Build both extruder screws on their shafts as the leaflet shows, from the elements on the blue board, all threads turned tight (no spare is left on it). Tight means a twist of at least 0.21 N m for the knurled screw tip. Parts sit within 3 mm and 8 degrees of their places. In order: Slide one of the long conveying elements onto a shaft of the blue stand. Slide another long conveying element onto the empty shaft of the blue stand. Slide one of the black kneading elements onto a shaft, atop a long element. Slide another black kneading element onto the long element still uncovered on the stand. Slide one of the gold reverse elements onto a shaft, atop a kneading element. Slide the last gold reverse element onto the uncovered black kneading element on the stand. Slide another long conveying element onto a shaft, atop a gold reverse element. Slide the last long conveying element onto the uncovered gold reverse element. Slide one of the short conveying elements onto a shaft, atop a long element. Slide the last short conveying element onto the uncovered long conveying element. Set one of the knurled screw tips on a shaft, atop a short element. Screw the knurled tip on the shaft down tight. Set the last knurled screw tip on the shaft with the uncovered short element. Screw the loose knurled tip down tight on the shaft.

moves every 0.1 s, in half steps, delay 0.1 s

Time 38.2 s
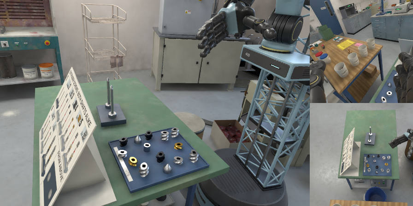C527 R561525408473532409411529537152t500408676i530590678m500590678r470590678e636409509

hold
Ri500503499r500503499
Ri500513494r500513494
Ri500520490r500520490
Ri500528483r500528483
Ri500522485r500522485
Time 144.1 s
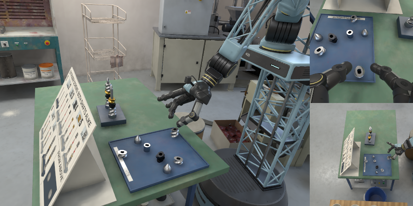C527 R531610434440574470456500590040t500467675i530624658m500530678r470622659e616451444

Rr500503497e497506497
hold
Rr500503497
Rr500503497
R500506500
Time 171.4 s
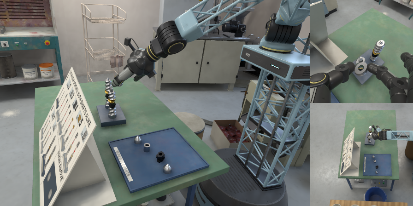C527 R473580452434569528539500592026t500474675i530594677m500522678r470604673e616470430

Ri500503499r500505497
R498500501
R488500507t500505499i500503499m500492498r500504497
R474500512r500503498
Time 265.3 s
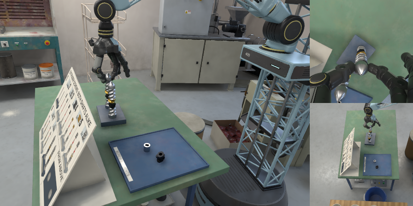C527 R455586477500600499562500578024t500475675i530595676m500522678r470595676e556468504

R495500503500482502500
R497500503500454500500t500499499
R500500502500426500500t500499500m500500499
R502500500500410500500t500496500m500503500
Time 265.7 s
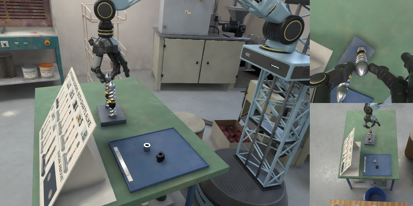C527 R454586477500600500556500583028t500473675i530595676m500524678r470595676e556468505

R502498500498404500500m500503500
R502500500498404500500t500497500e491506537
R500500500498404500500t500499500i500507497m500502500r500507497
R500500500500404500500i500517491m500502500r500517491
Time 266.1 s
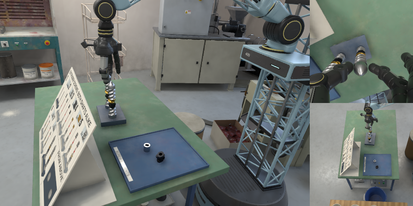C527 R454586477500600500494500600033t500470675i530595676m500527678r470595676e554469511

R500498500500404500500t500499500i500520488r500522486
R500500500498404500500i500519487r500519487e489508536
R500502500498404500500i500514489r500514490
R500500502498404500500i500510492r500508493
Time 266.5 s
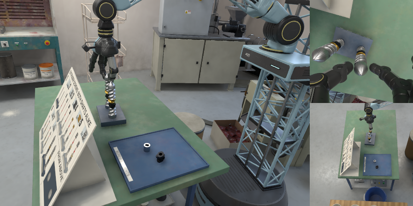C527 R454585477500600500432500574036t500469675i530614665m500528678r470615664e553470517

R502500499500404500500r500505496
R500498498500404500500e492514531
R500500500500404500500
R500500502498406500500i500501499
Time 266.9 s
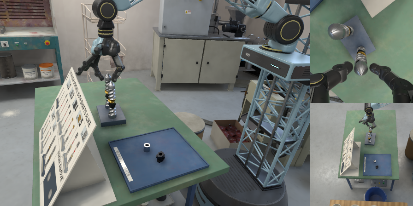C527 R454585477499600500401499514036t500469675i530624658m500529678r470625657e551472523

R502500500498406500500m500499500
R502500500498404500500t500504500m500496500
R500500500500404500500e491518529
R498500500500406500500m500496500
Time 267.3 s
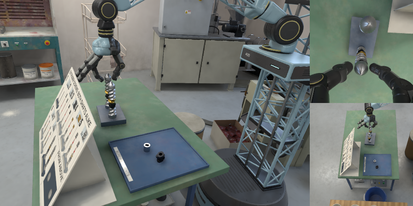C527 R454586477500600500414499449035t500469675i530624657m500528678r470625657e549475529

R500500500500408500500t500504500m500496500
R500500500500424500500
R500500500500458500500t500501500m500497499
Rt500507498i500495504m500487496r500497503
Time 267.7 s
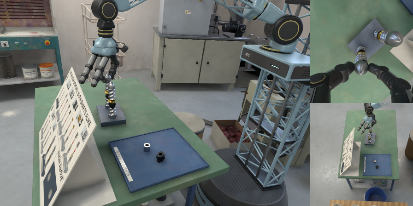C527 R454586477499600500461500408027t500474675i530624657m500524678r470625657e548478534

Rt500513495i500493506m500478491r500493506
Rt500516494i500492506m500476490r500491508
Rt500516495i500492506r500492506
Ri500492506m500477491r500492506
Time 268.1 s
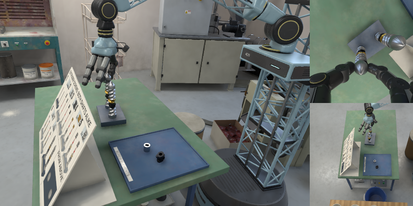C527 R454586477500600500466500406023t500475675i530618662m500521677r470619662e548478534

R502498500500516500500t500515495i500492505r500493505
R502498500500552500500t500514495i500492505m500478491
R500500500500580500500i500492505m500478492e504488483
R500500500500592500500t500513496i500492504m500479492r500501499
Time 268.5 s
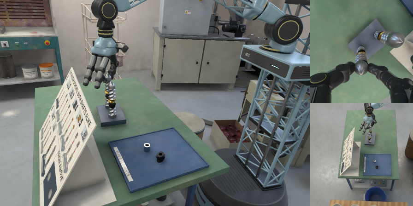C527 R454586477500600500452500412023t500475675i530609668m500521677r470607671e548477533

R500498500500594500500i500492504m500480493
R500498498502594500500t500512496i500493504
R500500500502594500500m500481493e504490474
R500500500500596500500t500512496i500495503m500482493
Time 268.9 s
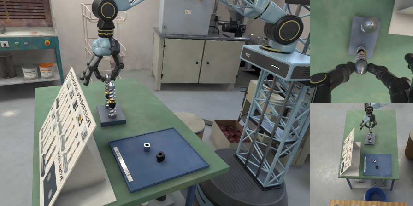C527 R454586478500600500408500460023t500475675i530600673m500521677r470603673e550474528

R500500500500596500500t500511496m500483494
R500500500500596500500m500484494
R499500498500596500500
R498500500500598500500e507492473
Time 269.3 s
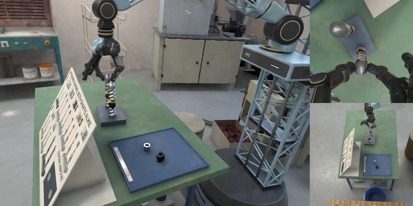C527 R454586478500600500403500526023t500475675i530595676m500521677r470603674e551472522

R498500500502598500500
R498500500502596500500
R498500500502596500500
R498500500500596500500
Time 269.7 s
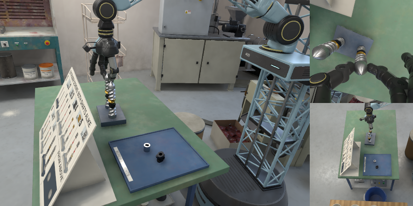C527 R455586478500600500442500582023t500475675i530595676m500521677r470603674e553470516

R498498500500596500500e506494475
R498498501502596500500
R496500501502596500500
R496498501502594500500
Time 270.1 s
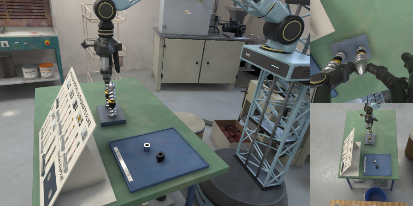C527 R455586477500600500507500600023t500475675i530595676m500521677r470603674e554469510

R496498501501582502500
R496498501501566502500t500509497m500487495r500504498
R498498501500544500500t500503499m500495499r500502499
R498498501500520500500t500499500m500499500r500499500e500502502
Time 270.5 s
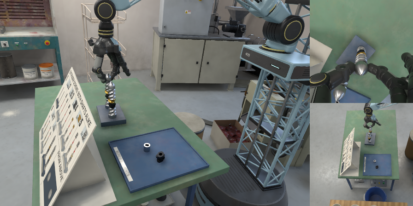C527 R455586477500600500561500580023t500475675i530595676m500522677r470603673e556468504

R497498503500490500500m500500499r500498501
R500500502500462500500t500498500m500500499
R500500500500434500500
R500500500500414500500t500496500i500504498m500503500r500503498
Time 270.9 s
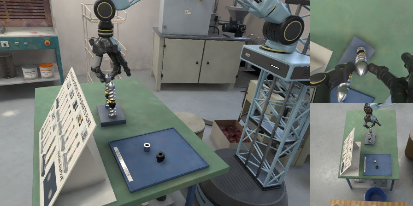C527 R454585477500600500559500581027t500474675i530595676m500524677r470603673e556468505

R500500502498404500500t500496500m500504500
R500500500498402500500t500496500
R500500500498404500500t500498500i500513493r500509494e491504537
R500500500500404500500i500519489r500514490
